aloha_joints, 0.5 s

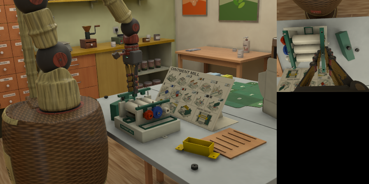R joints -8 -14 41 118 0 35 2, 385 51 882, 0 0 -100, -9 100 0, 13. Torso joints 147. Base. Camera -219 -1152 1254, 44 85 -28, 88 -47 -6
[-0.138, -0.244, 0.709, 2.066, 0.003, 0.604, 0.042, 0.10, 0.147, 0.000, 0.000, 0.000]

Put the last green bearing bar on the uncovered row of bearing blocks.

[-0.136, -0.231, 0.721, 2.062, 0.004, 0.583, 0.040, 0.00, 0.147, 0.000, 0.000, 0.000]
